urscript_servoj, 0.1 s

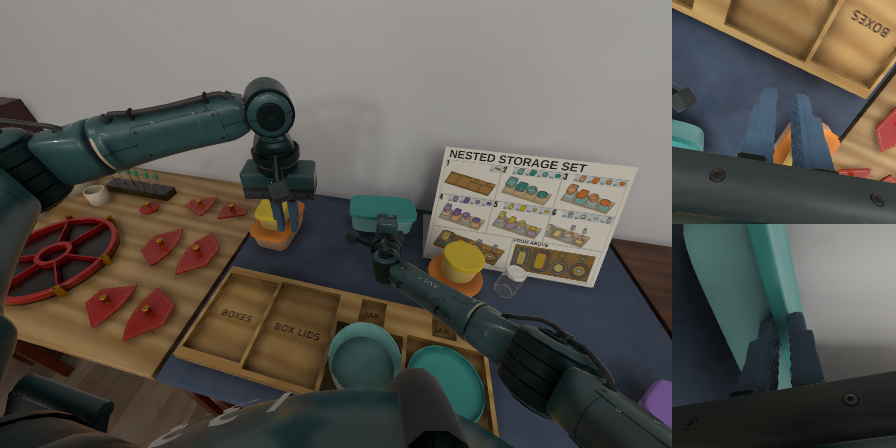R joints 50 -3 -76 44 -39 -39 12, 685 37 83, 96 14 -25, 25 3 97, 10. L joints 86 48 -80 108 89 -97 -108, 440 199 253, 0 0 -100, -22 98 0, 13. Torso joints 421. Base. Head 15 43. Camera 109 21 594, 71 19 -68, 25 -97 0
servoj([0.8686, -0.0518, -1.3297, 0.7722, -0.6822, -0.6776, 0.2031]) # right
rq_move(231) # right
servoj([1.5019, 0.8382, -1.4021, 1.8853, 1.5590, -1.6956, -1.8807]) # left
rq_move(225) # left
set_torso([0.421])
set_base([0.000, 0.000, 0.0000])
set_head([0.2577, 0.7521])

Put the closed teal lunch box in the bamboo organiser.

servoj([0.8756, -0.0327, -1.3215, 0.8230, -0.6493, -0.6955, 0.1600]) # right
rq_move(255) # right
set_base([0.000, 0.000, -0.0005])
